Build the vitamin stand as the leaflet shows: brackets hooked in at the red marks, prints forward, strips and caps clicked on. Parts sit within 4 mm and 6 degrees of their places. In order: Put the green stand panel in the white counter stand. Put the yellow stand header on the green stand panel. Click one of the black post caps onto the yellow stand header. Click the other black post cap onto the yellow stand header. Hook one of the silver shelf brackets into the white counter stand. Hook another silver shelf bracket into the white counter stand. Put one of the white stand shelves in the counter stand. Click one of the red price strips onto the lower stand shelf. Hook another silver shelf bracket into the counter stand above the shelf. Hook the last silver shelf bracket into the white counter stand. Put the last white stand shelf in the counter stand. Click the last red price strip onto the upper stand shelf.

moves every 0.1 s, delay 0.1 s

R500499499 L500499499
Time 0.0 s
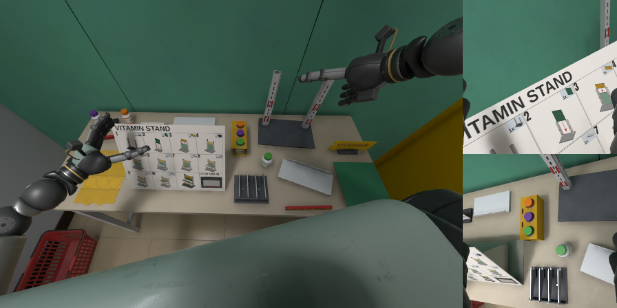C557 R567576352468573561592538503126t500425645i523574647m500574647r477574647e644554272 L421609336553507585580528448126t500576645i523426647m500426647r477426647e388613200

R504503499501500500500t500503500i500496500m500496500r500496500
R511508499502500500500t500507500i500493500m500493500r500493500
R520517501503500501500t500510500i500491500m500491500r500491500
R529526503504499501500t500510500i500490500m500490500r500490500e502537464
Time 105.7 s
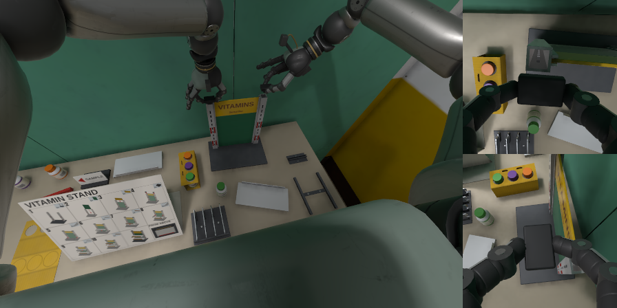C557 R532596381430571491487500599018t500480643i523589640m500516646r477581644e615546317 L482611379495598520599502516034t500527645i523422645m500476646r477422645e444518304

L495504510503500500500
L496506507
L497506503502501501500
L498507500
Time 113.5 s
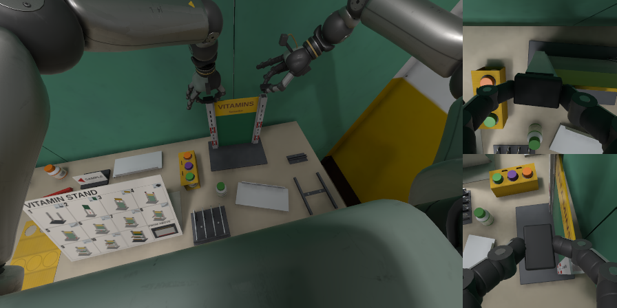C557 R532596380430571491487500599018t500480643i523589640m500516646r477581644e615546316 L481615384493597523599503516032t500524643i523422645m500474647r477422645e445523306

Lt500469486i500502501m500550470r500502500
Lt500474490i500506503m500544478r500504501
Lt500479493m500536484r500505502
Lt500483495i500503501m500530488r500502501
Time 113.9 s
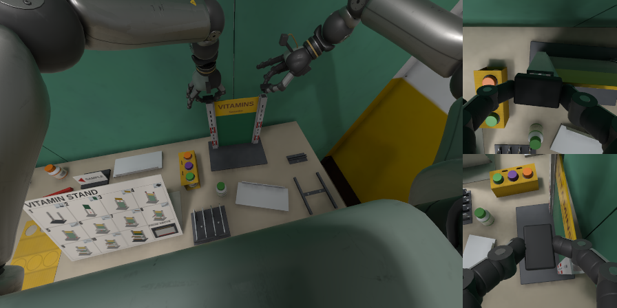C557 R532596381430571491487500599018t500480643i523589640m500516646r477581644e615546317 L481614384492597524599504516033t500524643i523425646m500474647r477425646e445523306

Li500499499r500499500
L499500498i500497499
L499501498499500499500i500496499r500497499
L499502498
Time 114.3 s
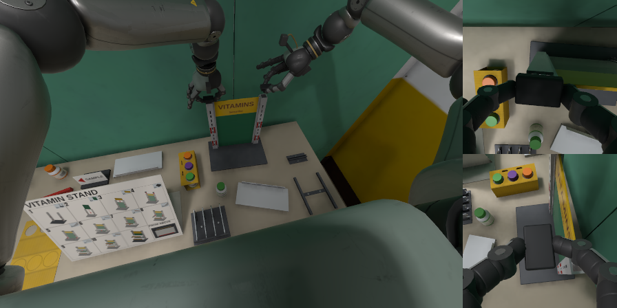C557 R532596381430571491487500599018t500480643i523589640m500516646r477581644e615546317 L481614384492597524599504516034t500526644i523425646m500474647r477425646e446523306

L499503498
hold
hold
Lt500484495i500499499m500525492
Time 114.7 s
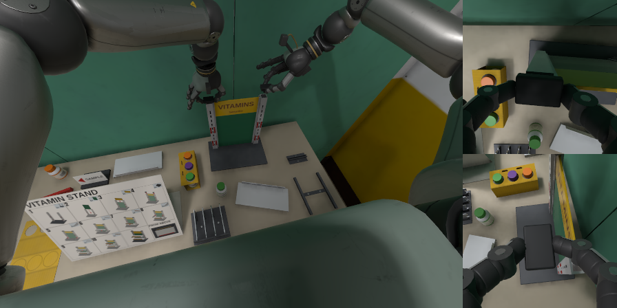C557 R532596381430571491487500599018t500480643i523589640m500516646r477581644e615546317 L481615384493597523599503516034t500526644i523423646m500474647r477424646e446524306

L498500498t500494499i500500499m500509498
Lt500501500i500500501m500499500
Li500500501
Lt500501500
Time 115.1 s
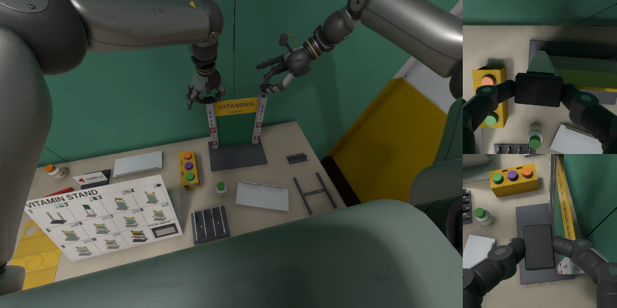C557 R532596381430571491487500599018t500480643i523589640m500516646r477581644e615546317 L481615384493597523599503516037t500526644i523422646m500472647r477424646e445524306

Lt500501500i500501500m500500499
L498497498t500503500m500498500
L498494498t500505500m500497500
L499491499t500505500
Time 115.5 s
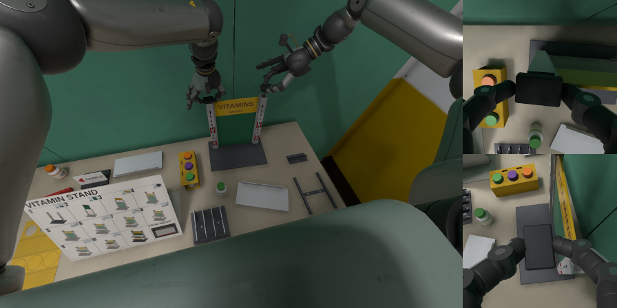C557 R532596381430571491487500599018t500480643i523589640m500516646r477581644e614546317 L481615384493597523599503516040t500529644i523424646m500471647r477424646e445524306

L499489498t500502500i500496498r500497499
L498490498t500501500i500486493r500486492
L498492499i500486492r500481489
Li500487492r500482489
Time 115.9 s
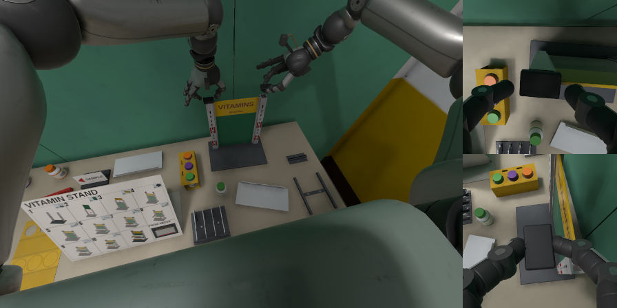C557 R532596381430571491487500599018t500480643i523589640m500516646r477581644e615546317 L480611384493597523599503516045t500532644i523414642m500469647r477416642e445522305

Lt500501501r500487491
Li500487490r500493494
Lr500496496
L498499498t500498500m500502500r500497497
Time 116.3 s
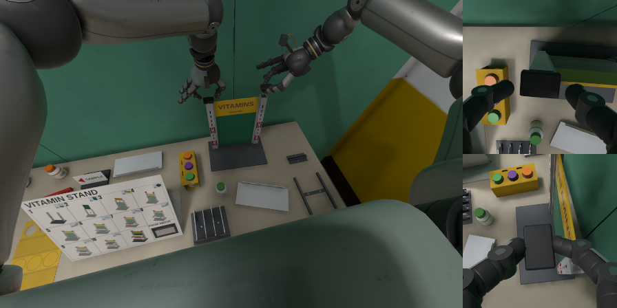C557 R532596381430571491487500599018t500480643i523589640m500516646r477581644e615546317 L480610384493597523599503516046t500533645i523404635m500469647r477400632e446521305

Lt500495500m500505500
Lt500495500m500505500
Lt500495500m500505500
Lt500495500m500505500
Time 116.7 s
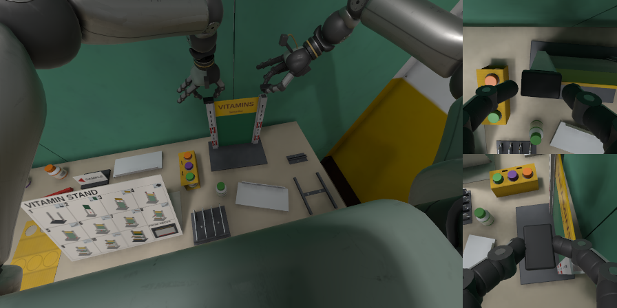C557 R532596381430571491487500599018t500480643i523589640m500516646r477581644e615546317 L480610384493597523599503516038t500529645i523399631m500473647r477398629e446521305

Lt500495500m500505500
Lt500495500m500505500
Lt500495500m500505500
Lt500495500m500505500
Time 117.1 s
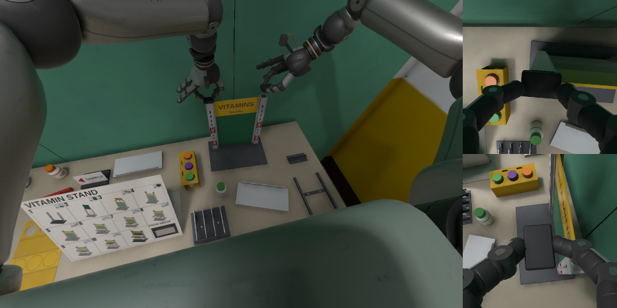C557 R532596381430571491487500599018t500480643i523589640m500516646r477581644e615546317 L480610384493597523599503516027t500523645i523399631m500479647r477398629e446521305

Lt500495500m500506500
Lt500495500m500506500
Lt500495500m500506500
Lt500495500m500506500
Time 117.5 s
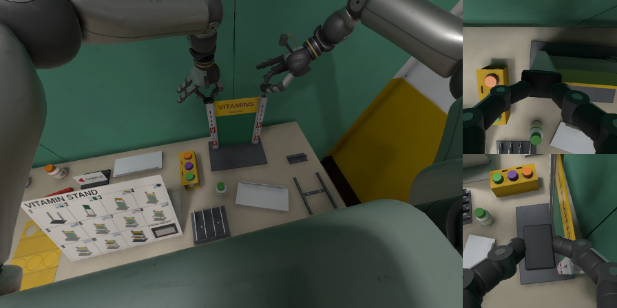C557 R532596381430571491487500599018t500480643i523589640m500516646r477581644e615546317 L480610384493597523599503516015t500518645i523399631m500485647r477398629e446521305

Lt500495500m500506500
Lt500495500m500506500
Lt500495500m500506500
Lt500495500
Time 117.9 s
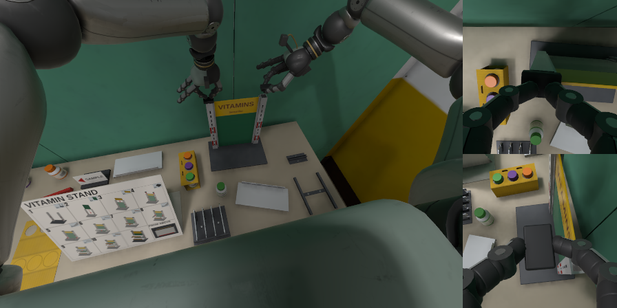C557 R532596381430571491487500599018t500480643i523589640m500516646r477581644e615546317 L480610384493597523599503516003t500513645i523399631m500492647r477398629e446521305

Lt500495500
Lt500499500m500503499
Lt500490495i500500499m500517491r500502502
Lt500485492i500505504m500524486r500506505
Lt500491496i500509507m500514493
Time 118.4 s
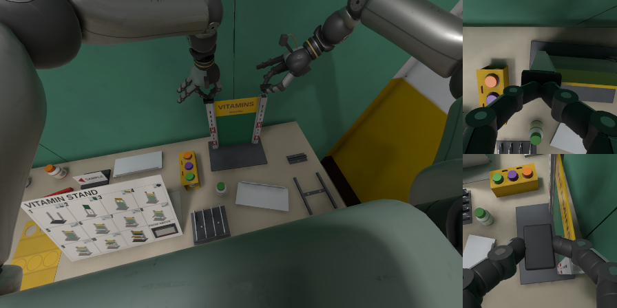C557 R532596381430571491487500599018t500480643i523589640m500516646r477581644e615546317 L480610384493597523599503516000t500509645i523401632m500496646r477399630e446521305

Lt500498499i500509506m500504498r500506505
Lt500499499i500502501r500506505
L499501498i500496497m500504498r500507505
L499504498i500493495r500504503
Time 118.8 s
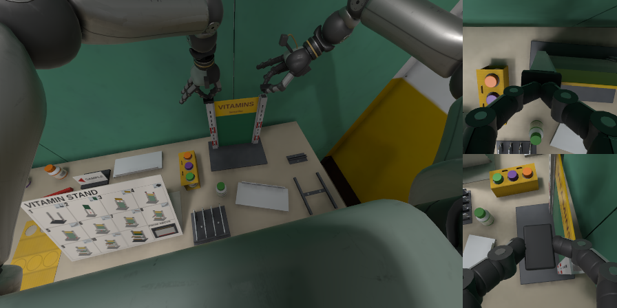C557 R532596381430571491487500599018t500480643i523589640m500516646r477581644e615546317 L480610384493597523599503516000t500509645i523413641m500495647r477405635e446521305

L499507497500501501500i500492495r500501500
L499510495t500493496i500493495m500513493
L499515493498501500500t500479488m500533477r500501500
L499519491497501500500t500468477i500500499m500546458r500504502
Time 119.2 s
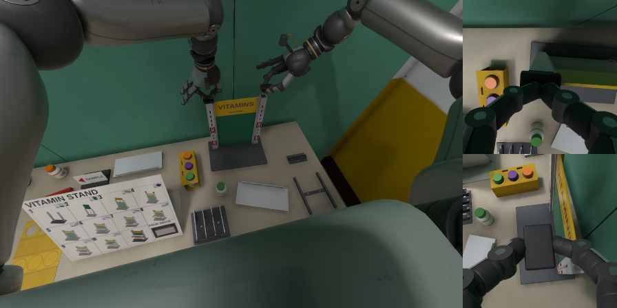C557 R532596381430571491487500599018t500480643i523589640m500516646r477581644e614546317 L480611385493597524599504515000t500509644i523407637m500496646r477409638e446522306

L499523489496501501500t500467477i500503502m500547456r500507504
L500525488495501501500i500505504
Li500507504r500506503
L499521490t500506503i500490492m500498502r500483488
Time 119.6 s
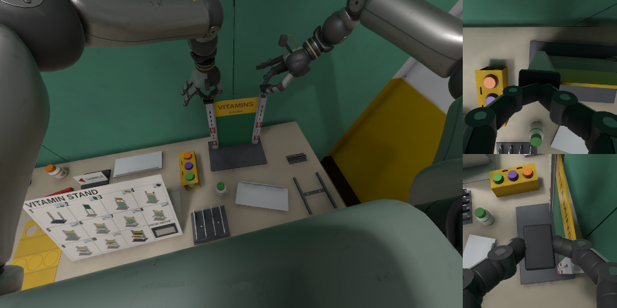C557 R531596381430571491487500599018t500480643i523589640m500516646r477581644e614546318 L480612385493597523599503515000t500506641i523408637m500496644r477414641e446523306

L498514492498500501500t500503503m500500502
L498506495500500501500
L497500498500500500500t500502503m500500502
L497496500500500500500t500500502
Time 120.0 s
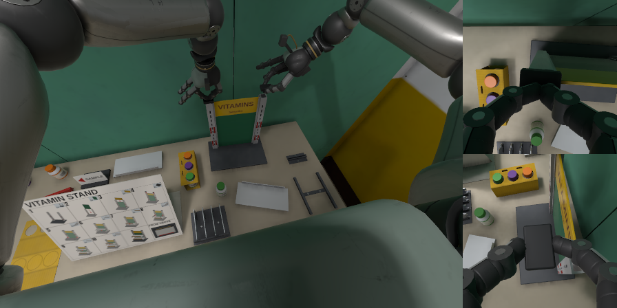C557 R531596381430571491487500599018t500480643i523589640m500516646r477581644e614546317 L480612384493597523599504515000t500508643i523399631m500495645r477399631e446522306

L498496500t500498501
L500497499t500496501
Lt500490496i500501500m500518491r500501501
Lt500477486i500503503m500537474r500505504
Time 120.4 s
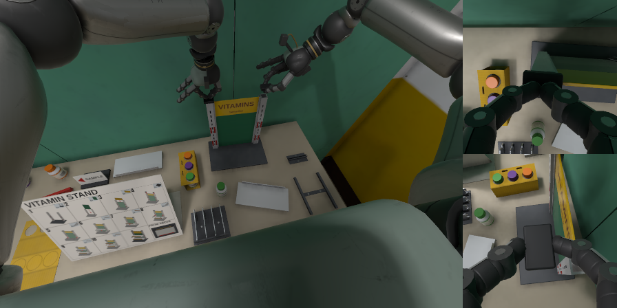C557 R532596381430571491487500599018t500480643i523589640m500516646r477581644e615546317 L480611384493597523599504515000t500509645i523398630m500494647r477398629e446521305

R499500498 Lt500472481i500504503m500543465r500506505
R503505504 L498495498t500482488i500502502m500531477r500503503
R508511511 L498491498502499499500t500501497i500499499m500506493r500498499
R513518519m500449458 L498489498506500499500t500515501i500496497m500486500r500496496
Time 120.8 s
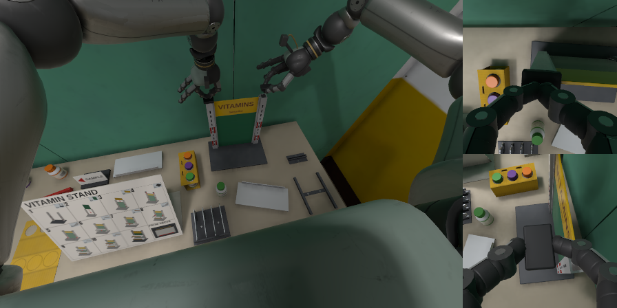C557 R532597382430571491487500599018t500480643i523589640m500516646r477581644e614546317 L480610384493597523599504515000t500506644i523401632m500495647r477402633e446521305

R517524524501501499500 L498490497509501499500t500516501m500483501
R515520520 L498494497513501498500r500498498
R511513513 L499498496517501497500r500498498
R505506505501500500500 L499499496518502497500
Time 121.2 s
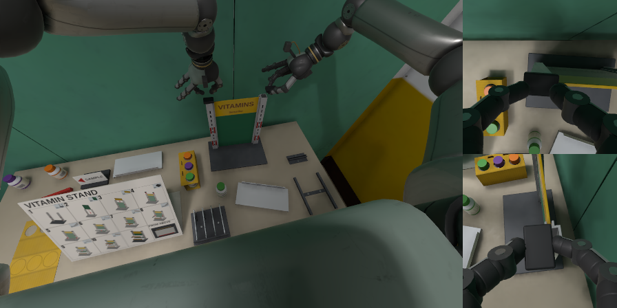C557 R539606391431571492488500599018t500480643i523589640m500516646r477581644e608547322 L480606384494593536599500515020t500520644i523398630m500482646r477401633e437516303

L499499496518502497500
L499500496518502497500t500500501m500501500
L499500497517502497500m500501500r500497498
L499501498513502497500
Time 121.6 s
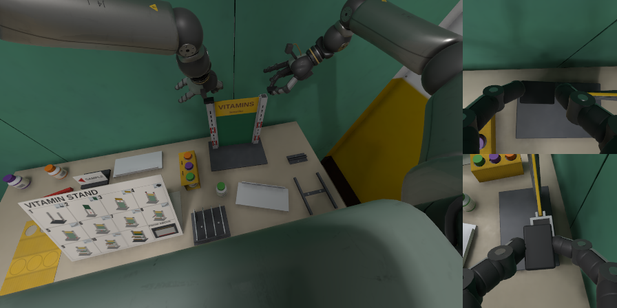C557 R541608394430571492488499599018t500480643i523589640m500516646r477581644e606547323 L480606384500580560599492511026t500523644i523398629m500479647r477402633e426515301

L499501498509501498500t500499500r500496496
Lr500497497
hold
hold
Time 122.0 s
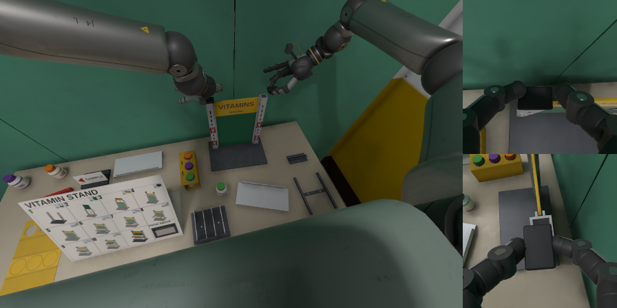C557 R541608394430571492488499599018t500480643i523589640m500516646r477581644e606547323 L480606384503571571599488508025t500523645i523398629m500480647r477399630e422516300

R495500497
R491501498500499500500
R488502498
R486502498501499499500
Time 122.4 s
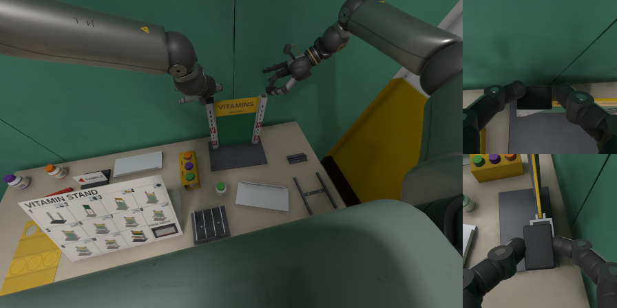C557 R539608394430571492487499599018t500480643i523589640m500516646r477581644e605548324 L480606384503571571599488508025t500522645i523398629m500480647r477398629e421516300

R486503498501498499500
R488503498501498500500
R493504498
R496505497
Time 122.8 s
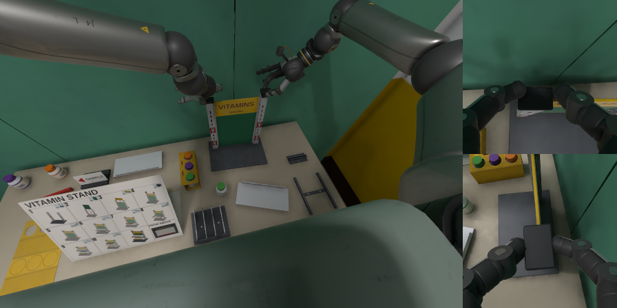C557 R534610394431572491485498599018t500480643i523589640m500516646r477581644e603549325 L480606384503571571599488508025t500522645i523398629m500480647r477398629e422516300

R498506497
R499506498
R499506498
R499504498
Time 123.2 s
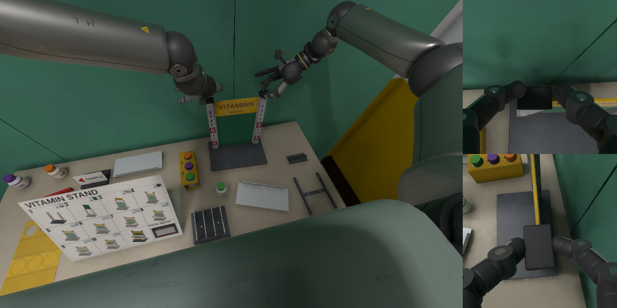C557 R533613394431572491485498599018t500480643i523589640m500516646r477581644e603550325 L480606384503571571599488508025t500522645i523398629m500480647r477398629e422516300

hold
hold
hold
R500504497
R501507496499500499500
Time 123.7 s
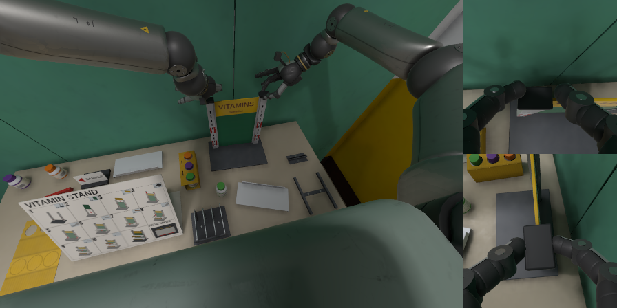C557 R533614394431572491485498599018t500480643i523589640m500516646r477581644e603551325 L480606384503571571599488508025t500522645i523398629m500480647r477398629e422516300

R502511495498500498500
R503515494498501497500
R504516494498501497500t500534480m500450462
R504518494
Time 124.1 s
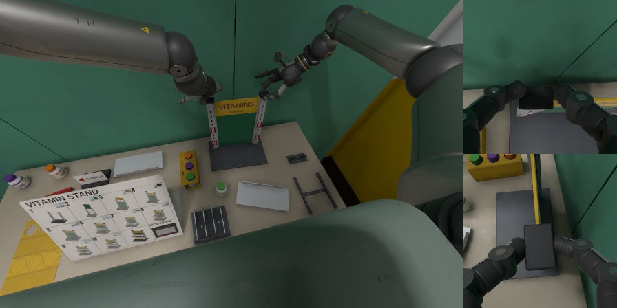C557 R534614394431572491485498599018t500481643i523589640m500517645r477581644e603551326 L480606384503571571599488508025t500522645i523398629m500480647r477398629e422516301

R504519494498500497500
hold
hold
R503513496498500498500
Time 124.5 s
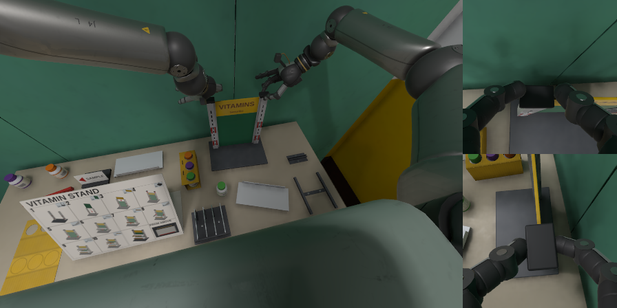C557 R534615394432572492485498599018t500482642i523589640m500518646r477581644e603551327 L480606385503571571599488508025t500522645i523398629m500480647r477398629e423517302

R502507497498500499500
R500502498499500500500 L501499500
R499497498500500501500
R499496498
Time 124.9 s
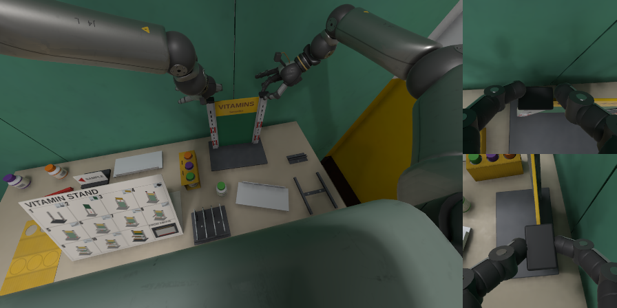C557 R533614394431572491485498599018t500482643i523589640m500518646r477581644e603551326 L480606384503571571599488508025t500522645i523398629m500480647r477398629e422516301

R499495498
hold
hold
hold
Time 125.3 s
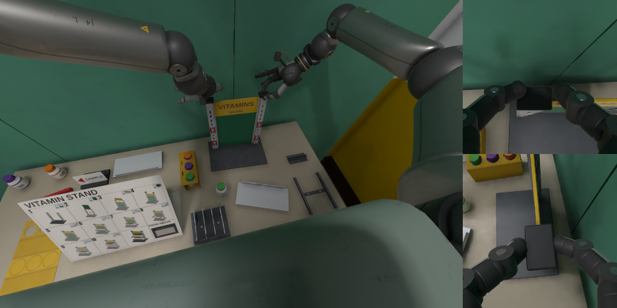C557 R533614393431572491485498599018t500481643i523589640m500518646r477581644e604551325 L480606384503571571599488508025t500522645i523398629m500480647r477398629e422516300

hold
Rt500519492m500470485
Rt500501500m500499500
Rt500499500m500500501
Rm500501500
Rt500500499
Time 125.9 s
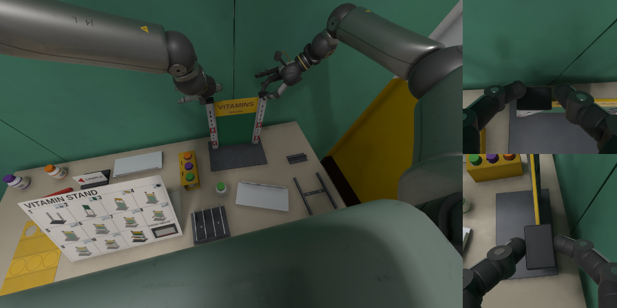C557 R533613393431572491485498599022t500479644i523589640m500519647r477581644e603551325 L480606384503571571599488508025t500522645i523398629m500480647r477398629e421516300

R499500497m500500499
Rt500496499i500501499m500504499r500501499
Rt500490500i500507495m500510499r500511493
Rt500488501i500508494m500510500r500513492
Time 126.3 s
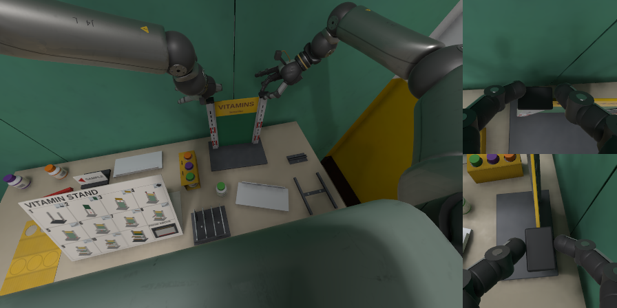C557 R533613393431572491485498599025t500478643i523589640m500521646r477581644e604551325 L480606384503571571599488508025t500522645i523398629m500480647r477398629e422516300

Rt500493502i500508494m500506501r500513491
Rt500498501i500505496r500512491
Rr500509493
R499498498i500504496r500506495e496495502
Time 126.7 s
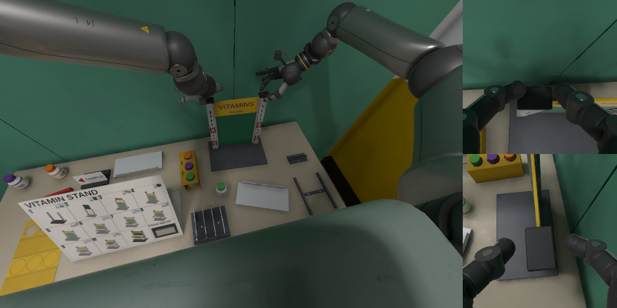C557 R533613393431572491485498599044t500468645i523597634m500530647r477596635e603551325 L480606384503571571599488508025t500522645i523398629m500480647r477398629e422516300

R499496498i500504496r500503497
R499490498
R500485496i500503498
R501484490
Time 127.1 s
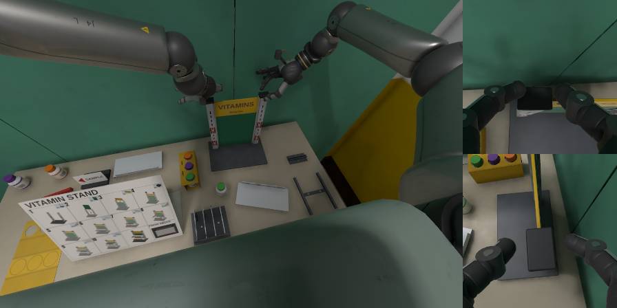C557 R533611393431572491485498599043t500469645i523598633m500530647r477602630e604549325 L480606384503571571599488508025t500522645i523398629m500480647r477398629e422516300

R503488480i500504496
R504493475
R504497478i500502498
R501499485
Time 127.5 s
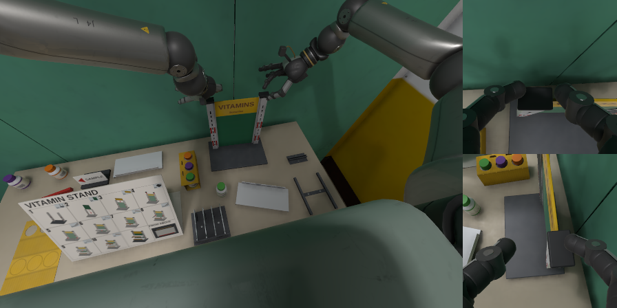C557 R535606387431572492485498599043t500469645i523602630m500530647r477602629e611549320 L480606384503571571599488508025t500522645i523398629m500480647r477398629e422516300

R499500493
R498499498
hold
hold
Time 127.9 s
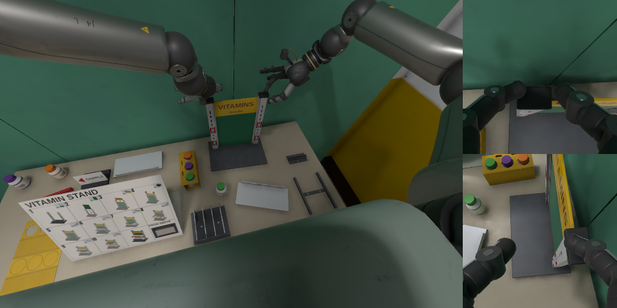C557 R535607384431572491485498599043t500469645i523603629m500530647r477602629e614550318 L480606384503571571599488508025t500522645i523398629m500480647r477398629e421516300

Rt500498501i500499501m500502500r500499501
Rt500487504i500492506m500513502r500493506
Rt500475505i500482513m500529503r500483513
Rt500465501i500476515m500533501r500476515
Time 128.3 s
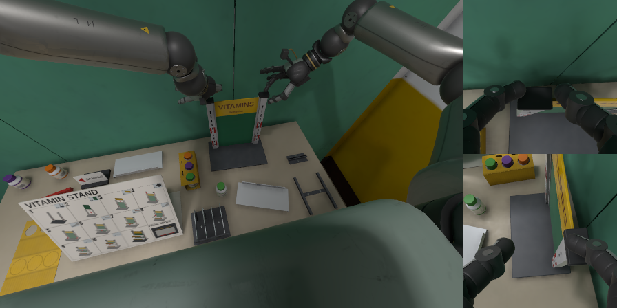C557 R535606383431572491485498599050t500466646i523601631m500533648r477600631e614550318 L480606384503571571599488508025t500522645i523398629m500480647r477398629e422516300

Rt500468498i500479512m500531497r500478512
Rt500479496
Rt500487496
hold
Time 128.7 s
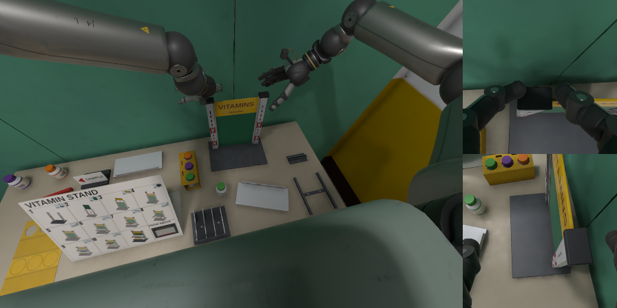C557 R535606383431572491485498599124t500430647i523576646m500572647r477575646e614550318 L480606384503571571599488508025t500522645i523398629m500480647r477398629e422516300

hold
R501499491498503501500t500501499i500496500m500497500r500496500
R503501483496506502500t500506500i500492500m500493500r500493500
R505508475495511503500t500509500i500490500m500490500r500491500
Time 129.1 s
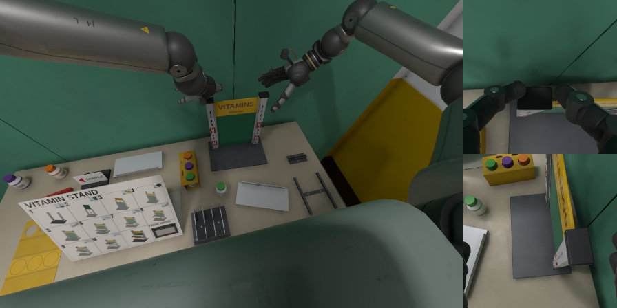C557 R536606382431571492487499599126t500426645i523573647m500572647r477573647e615550316 L480606384503571571599488508025t500522645i523398629m500480647r477398629e422516300

R504516469495515504500t500511499i500490499m500490499r500496500
R501526466495517503500t500509499i500490499m500490499r500499501
R499532467496518501500t500507500i500490500m500487501
R498546468494519500500t500506500i500490500m500480503
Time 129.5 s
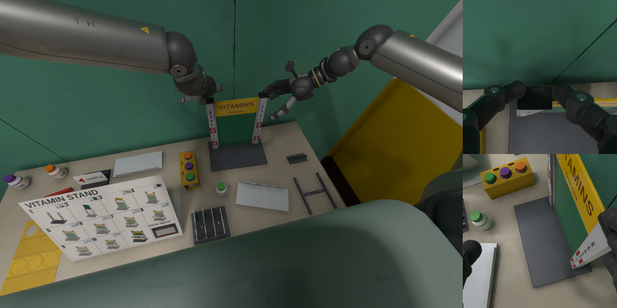C557 R536611372426567503506502600116t500438645i523560646m500571643r477568646e629556302 L480606384503571571599488508025t500522645i523398629m500480647r477398629e422516300

R497553470492520500500t500505500i500489500
R492538478496520501500t500505500i500489500m500489501
R490537477498519500500t500505500i500488500m500490500
R488536475500519499500t500505500i500488500m500489500
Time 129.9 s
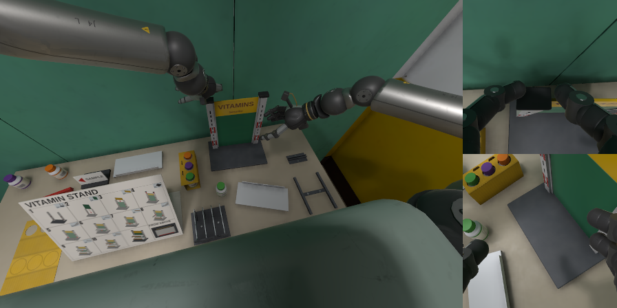C557 R534630361429567520535508593090t500444645i523547646m500551646r477570646e635560291 L480606385503571571599488508025t500522645i523398629m500480647r477398629e421516300

R488535475501519499500t500506500i500488500m500489500
R487535476501518500500t500507500i500488500m500489500
R487535477501518500500t500507500i500488500m500488500e493519507
R487532478501519499500t500507500i500488500m500488500e490523510
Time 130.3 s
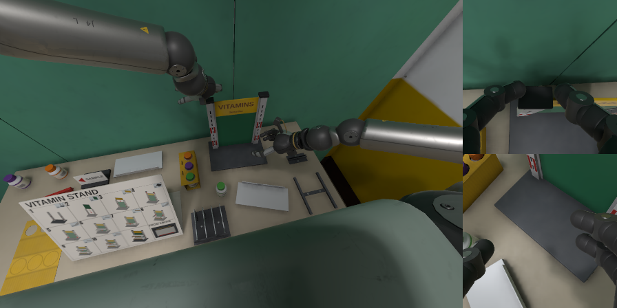C557 R530646352437567539559509580071t500449645i523533647m500538647r477570646e636565289 L480606384503571571599488508025t500522645i523398629m500480647r477398629e422516301

R487529477501519499500t500507500i500488500m500488500e487529510
R486525475500518500500t500508500i500489500m500488500e485532509
R485519474499518501500t500508500i500495500m500488500
R484511473498518501500t500509500i500496500m500495500
